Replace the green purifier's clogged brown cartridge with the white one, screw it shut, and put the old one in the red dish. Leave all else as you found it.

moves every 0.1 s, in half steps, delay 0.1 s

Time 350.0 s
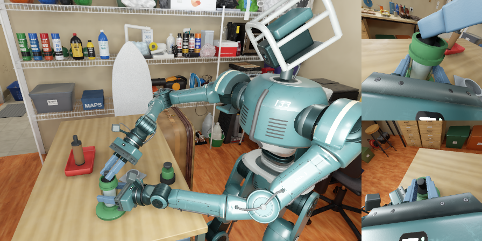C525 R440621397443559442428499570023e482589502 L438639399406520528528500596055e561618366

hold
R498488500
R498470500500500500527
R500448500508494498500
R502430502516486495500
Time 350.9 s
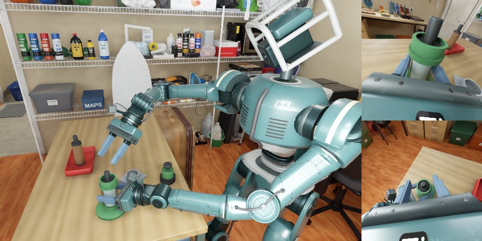C525 R443604401454570445419493559059e480579502 L438639399406520528528500596055e561618366

R568520568528478491537
R570522568528478491500
R570522570528476491500
R572522572528476489500e521482543
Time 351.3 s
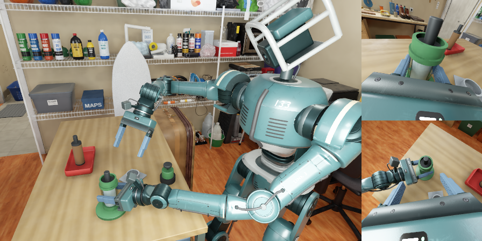C525 R458606415469583454410489542095e484576512 L438639399406520527528500596055e561618366

R572522572526478489500
R570524570528478491500
R564530564528478491500
R558538554528476491500
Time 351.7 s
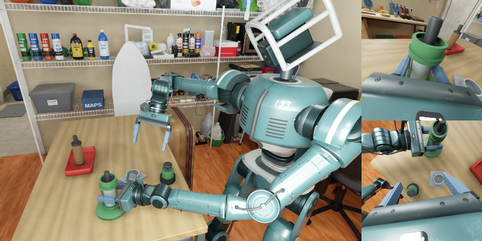C525 R475610430482593468403489522105e488573521 L438639399406519528528500596055e561618366

R549552538528476489500
R539562525526478489500
R530574511526478491500
R520576499524480493500
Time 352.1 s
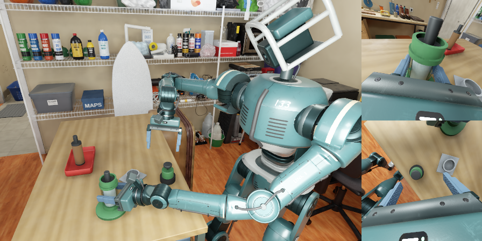C525 R486621439494599486400494503105e489575521 L438639399406519528528500596055e561618366

R510560494518486495500
R506538496510490496500
R502518498504496498500
hold
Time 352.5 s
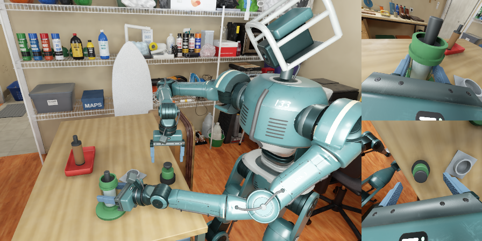C525 R490634439499600499401499490105e485580514 L438639399406519527528500596055e562618366

hold
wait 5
R498500498
hold
hold
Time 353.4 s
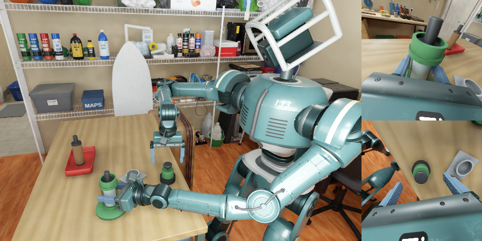C525 R490634439500600499401499490105e485580513 L438639399406519527528500596055e561618366

hold
R500514498
R502528496
R502548496e498508492
R502562496500500498475e498512490
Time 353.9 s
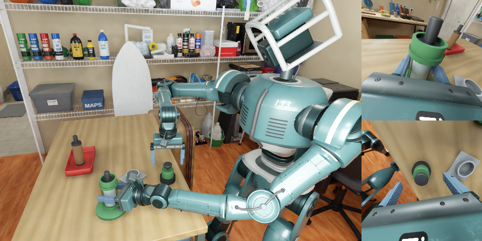C525 R490639438500600500401500490105e484581512 L438639399406519527528500596055e561618366

R500562496e500520492
R500560498e502522494
R500548498e502518496
R498532500500500500460e502514498
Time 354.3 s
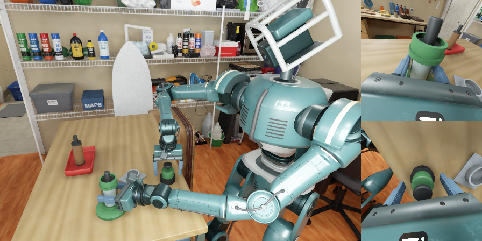C525 R490651438500600500401500490085e485585511 L438639399406519527528500596055e562619366

R498516500500500500460
R498506500500500500460
R500504498500500500490
R498504500500500500490
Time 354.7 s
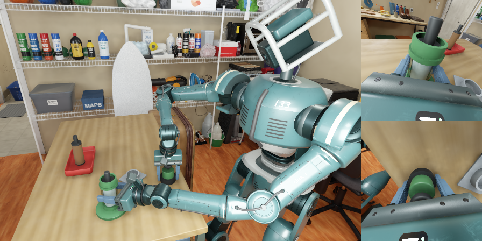C525 R490655438500600500401500490065e485587511 L438639399406519527528500596055e562619366

R498504500500500500490
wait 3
R498490500
R498474500500496500500
R498448500500488500500
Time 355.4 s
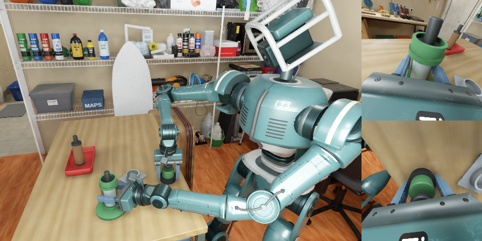C525 R490653438500600500401500489065e485586511 L438639399406519527528500596055e562619366

R498424500500480500500
R498408500502474500500
R496404500502470500500
R492402498502468500500
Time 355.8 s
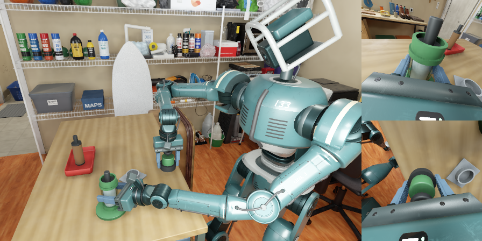C525 R490636438500600500404500473065e484581512 L438639399406519527528500596055e562619366

R484406491500466500500
R471422477500466500500
R457438463502466500500
R442458450502466500500e480480449
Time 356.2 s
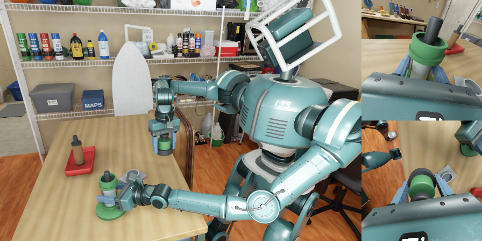C525 R486616434500600500414500449065e482575509 L438639399406519528528500596055e561618366

R428472442500466502500 Le498498502
R422484437500468502500
R420492433500468500500
R420492433500470502500
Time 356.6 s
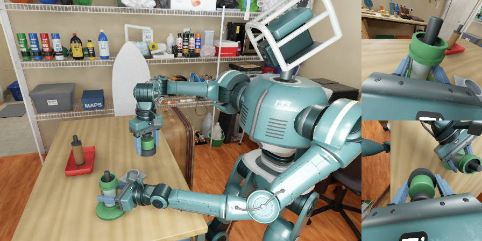C525 R470610422501600500430501429065e478572495 L438639399406519527528500596055e562619366

R420494433500470502500
R418494433500468502500
R418496433500468502500
R426506439500468502500
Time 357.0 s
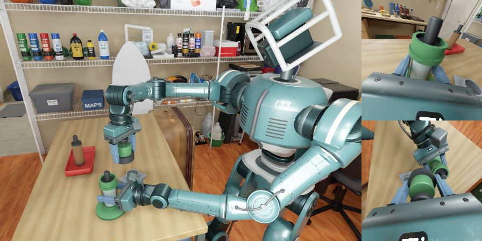C525 R453608407501600500449501414065e476570478 L438639399406519527528500596055e562619367

R438520448500470502500
R461540471500478502500
R484554489500486502500
R496552500
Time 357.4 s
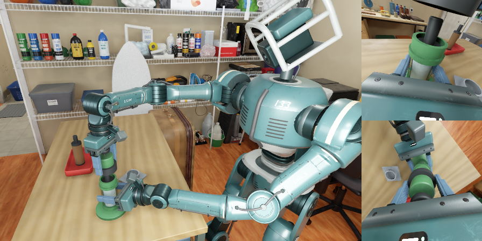C525 R442614399501600500467500406065e478569463 L438639399406519527528500596055e562619367

R498536500
R498518500
hold
hold
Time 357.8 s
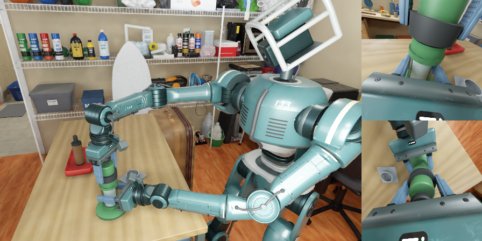C525 R442620399500600500468500405065e477573463 L438639399406519527528500596055e562619367

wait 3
R498502500
R498504500
R498506500
R498508500
R498508500
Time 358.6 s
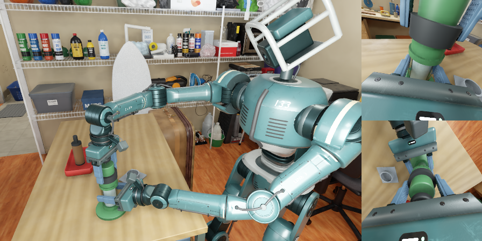C525 R442621399500600500468500405065e477573463 L438639399406519527528500596055e562619366

R498510500
hold
hold
hold
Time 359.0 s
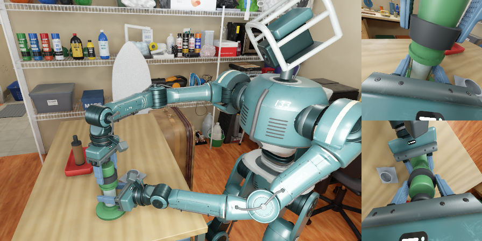C525 R442621399500600500468500405065e477574463 L438639399406519528528500596055e561618366

R496502500
R496498500
hold
hold
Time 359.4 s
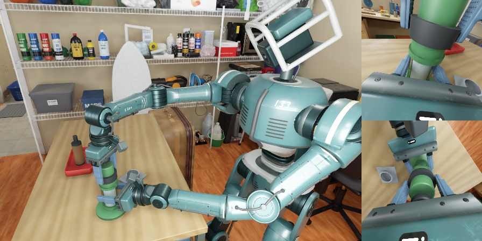C525 R442621399500600500468500405065e477574463 L438639399406520528528500596055e562619366

R498504498
R498508498
hold
hold
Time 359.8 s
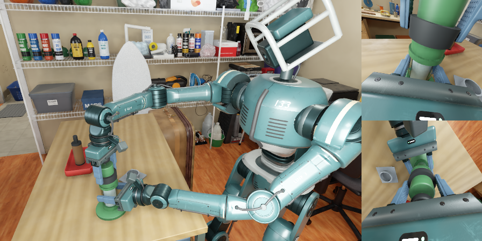C525 R442621399500600500468500405065e478574463 L438639399406519527528500596055e562618366

hold
R500504500
R502502502
R500502504
R496502502
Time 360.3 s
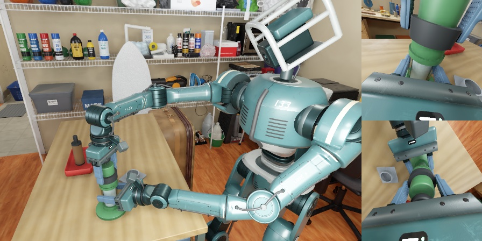C525 R442621399500600500468500405065e477574464 L438639399406520527528500596055e562618366

R494502500
R494502496
hold
R500502494
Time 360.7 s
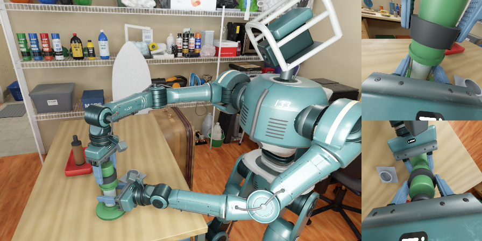C525 R441621399500600500468500405065e477574463 L438639399406520527528500596055e562618366

R502502496
R502502498
R500504502
R498506502
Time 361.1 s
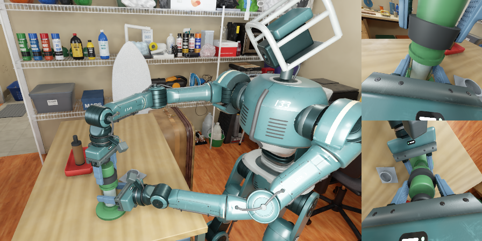C525 R442621399500600500468500405065e478574463 L438639399406520527528500596055e562619366

hold
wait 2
R494504504
R492502506
R492502502
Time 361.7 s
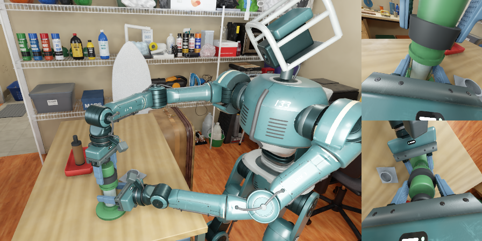C525 R442621399500600500468500405065e477574463 L438639399406519527528500596055e562618366

R496502496
R498502494
R502502494
R504502498
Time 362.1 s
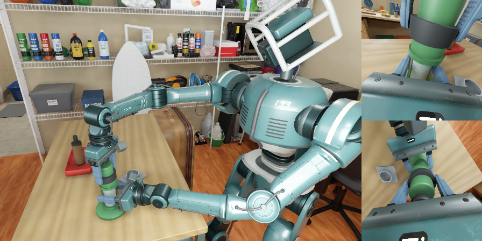C525 R441621399500600500468500405065e478573463 L438639399406519527528500596055e562619367

R506502502
R502502506
R498502506
R494502504
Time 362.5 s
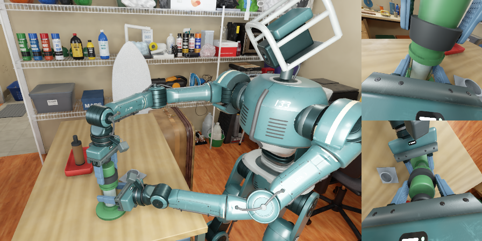C525 R442621399500600500468500405065e477574464 L438639399406519527528500596055e562619366

R492504500
hold
hold
hold
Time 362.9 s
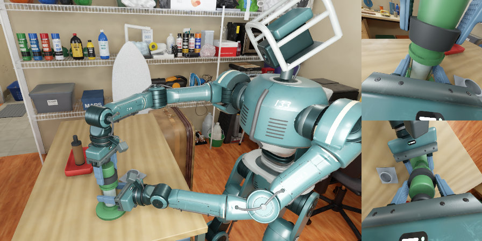C525 R442621399501600500468500405065e477574463 L438639399406520527528500596055e561618366

R494508502
R494514502
R494512502
R496506502500506500500 L498510496
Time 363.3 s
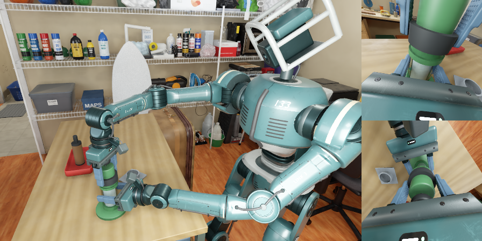C525 R442623399500600500468500405065e477574464 L438639399406520527528500596055e561618366

R494504502500542500500
R494504502500580500500
R494504502498598500500
R496504502498602500500
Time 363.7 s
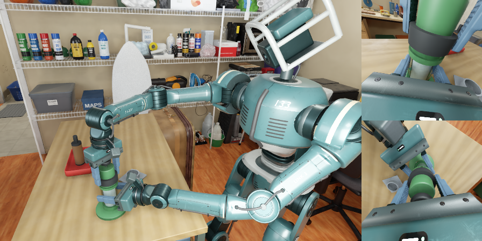C525 R442623399500600500434500425065e478575463 L438639399406520528528500596055e561618366

R496504502498602502500
R496504502498602502500
R494504502498602502500
R494504502498600502500
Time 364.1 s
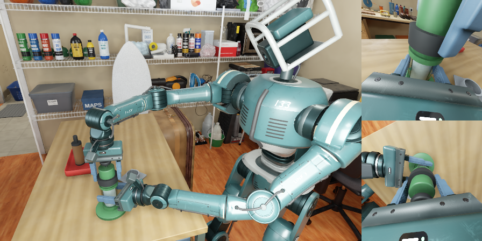C525 R442623399500600500400500492065e478576463 L438639399406519528528500596055e561618366

R494504502498602502500
R494504502498602502500
R494504502498602502500
R494504502498602502500
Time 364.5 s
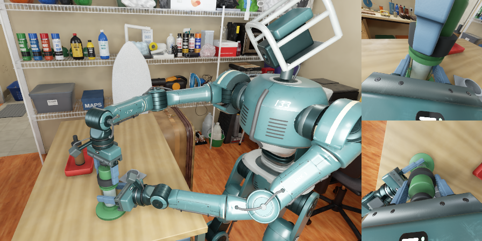C525 R442623399501600500423500563065e478576463 L438639399406519528528500596055e561618366

R494504502500602502500
R496504502500602502500
R496504502498602502500
R496504502498602502500
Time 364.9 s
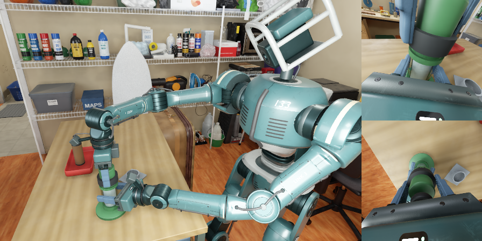C525 R442623399501600500488500599065e478577463 L438639399406519528528500596055e561618366

R494504502498602502500
R494504502498600502500
R494504502498602502500
R494504502498602502500
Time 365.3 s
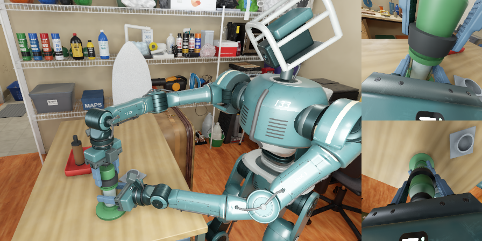C525 R442624399501600501560499580065e478578462 L438639399406519528528500596055e561618366

R494504502498600502500e500502508
R494504502498600502500
R494504502498602502500
R494504502498596502500
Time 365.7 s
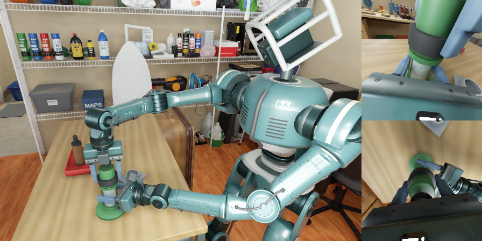C525 R442624399501600500599499516065e478579462 L438639399406519528528500596055e561618366

R494504502500560502500
hold
hold
hold
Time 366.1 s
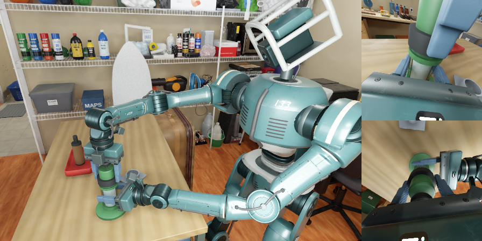C525 R442624399501600500598499480065e478580462 L438639399406519528528500596055e561618366

R494502502500498502513
R494498502500486502500
R494498502500450502500
R498500498500412502500
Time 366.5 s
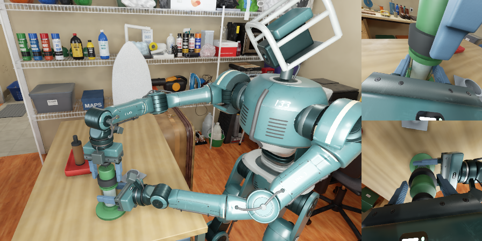C525 R442623399501600500599499490078e478580463 L438639399406519527528500596055e562618366

R500502498500396502500
R498502500502392500500
R498500500502394500500
R498500498502392500500
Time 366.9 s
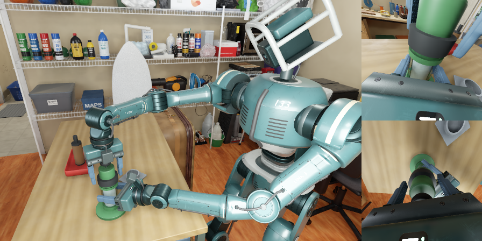C525 R442623399500600500577500563078e478578463 L438639399406519527528500596055e562618366

R498502500500392500500
R500502498500394500500
R500502500502394500500
R498502500502394500500
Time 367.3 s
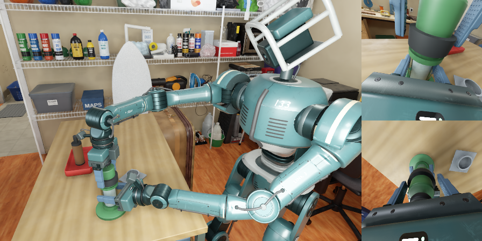C525 R442623399500600500506500600078e478577464 L438639399406519527528500596055e562618366

R498502500500394500500
R498502500500394500500
R498500500502394500500
R498500500502392500500
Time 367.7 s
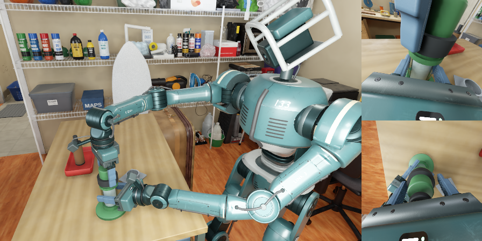C525 R442623399500600500431500573078e478576464 L438639399406519528528500596055e562618366

R498502498502392500500
R498502500500394500500
R498502500500394498500
R498502500502394498500
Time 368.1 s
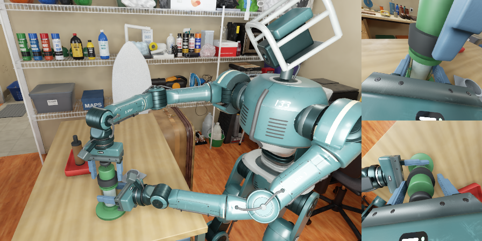C525 R442623399500600500400500499078e477575464 L438639399406519527528500596055e562618366

R500502498502394500500
R500502500500394500500
R498500500500392500500
R498500500502394500500
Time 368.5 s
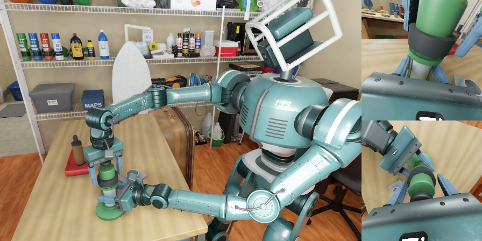C525 R442623399500600500433500426078e477574464 L438639399406519527528500596055e561618366

R498502498502394500500
R498502498500392500500
R498502500500394500500
R498502502502394500500
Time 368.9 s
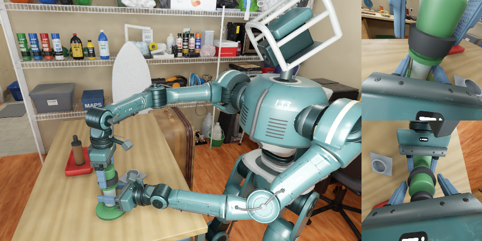C525 R442623399500600499509499400078e477574464 L438639399406519527528500596055e562618366

R500502500502394500500
R500502498502400500460
R498502500502436500460
R498500500500476498460
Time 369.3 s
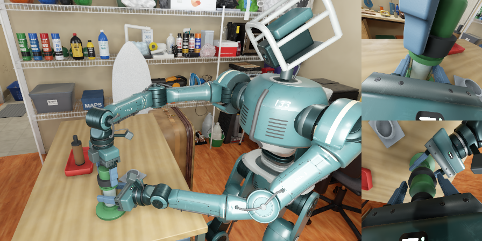C525 R442623399500600500574500433073e477573464 L438639399406519527528500596055e562618366

R498500500500494498460
R496500502500500500490
R498502502500502500490
R496500502500502500490
hold
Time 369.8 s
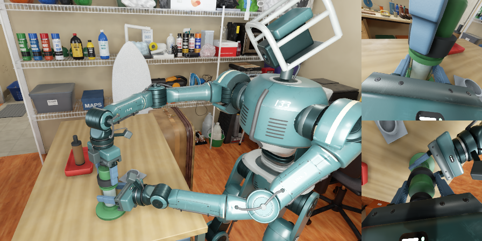C525 R442623399500600500578500437066e477573464 L438639399406520528528500596055e561618366

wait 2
R498502502500548500500
R498502502500594500500
R496502502500610500500
R496502502498610500500
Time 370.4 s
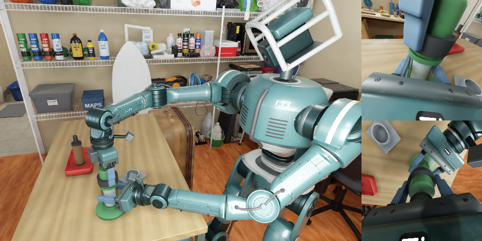C525 R442623399500600500552500415066e477573464 L438639399406519528528500596055e561618366

R496502502498612500500
R496502502498612500500
R496502502498612502500
R496502502498612502500
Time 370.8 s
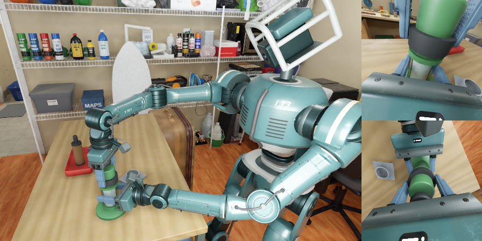C525 R442624399501600501463501407066e477574463 L438639399406519528528500596055e561618366

R496502502498610502500
R496500502498612502500
R496500500498612502500
R496500500498612504500
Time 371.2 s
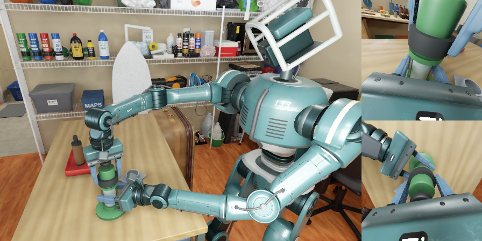C525 R442624399501600501410501455066e478574463 L438639399406519528528500596055e561618366

R496500502498610504500
R494500502498610504500
R494500502500610504500
R494500502500610504500
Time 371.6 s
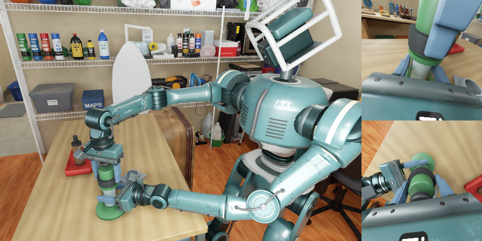C525 R442624399501600500407501537066e478575464 L438639399406519528528500596055e561618366

R494500502500610502500
R494500502502610502500
R494500502502612502500
R494500502502612502500
